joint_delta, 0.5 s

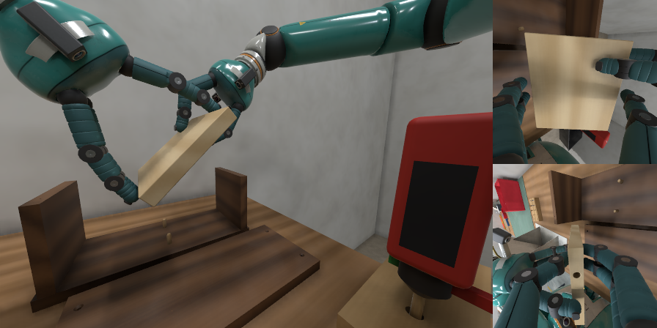R joints 118 91 -87 117 -40 51 -54, 445 -127 227, 0 71 -70, 0 -70 -71, 9, tips 0 -12 145, 12 15 146, -12 15 146. L joints 113 55 -73 120 -82 44 0, 403 -94 207, 1 -71 -71, -1 -71 71, 126, tips 0 75 145, 12 -74 146, -12 -74 146. Torso joints 402. Base. Camera 175 -52 210, 82 -56 -14, -57 -83 0

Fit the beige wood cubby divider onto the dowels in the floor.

R500500500499502501499491t500533478i500472486m500473486 L502555538517566531459500t500500500i500500500m500500500
